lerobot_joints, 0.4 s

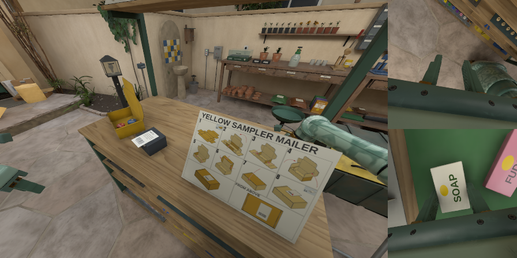R joints 74 53 -68 67 117 -89 -31, 586 -385 33, 13 28 -95, 92 -40 0, 52. L joints 113 103 -99 123 116 -98 42, 371 475 150, 23 -2 -97, -14 -99 -1, 39. Torso joints 284. Base. Head 0 37. Camera 175 0 513, 80 0 -60, 0 -100 0
{"right_j1.pos": 74.0, "right_j2.pos": 53.0, "right_j3.pos": -67.8, "right_j4.pos": 67.2, "right_j5.pos": 116.8, "right_j6.pos": -89.4, "right_j7.pos": -30.8, "right_grip.pos": 47, "left_j1.pos": 113.0, "left_j2.pos": 102.6, "left_j3.pos": -99.3, "left_j4.pos": 122.8, "left_j5.pos": 116.0, "left_j6.pos": -97.9, "left_j7.pos": 42.4, "left_grip.pos": 35, "t1.pos": 284.2, "forward.pos": 0.0, "left.pos": 0.0, "turn_left.pos": 0.0, "pan.pos": 0.0, "tilt.pos": 37.1}

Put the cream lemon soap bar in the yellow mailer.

{"right_j1.pos": 84.5, "right_j2.pos": 56.6, "right_j3.pos": -70.3, "right_j4.pos": 75.8, "right_j5.pos": 122.9, "right_j6.pos": -98.6, "right_j7.pos": -15.3, "right_grip.pos": 43, "left_j1.pos": 113.0, "left_j2.pos": 102.6, "left_j3.pos": -99.4, "left_j4.pos": 122.7, "left_j5.pos": 115.9, "left_j6.pos": -97.7, "left_j7.pos": 42.3, "left_grip.pos": 35, "t1.pos": 284.5, "forward.pos": 0.0, "left.pos": 0.0, "turn_left.pos": 0.0, "pan.pos": 0.1, "tilt.pos": 37.1}
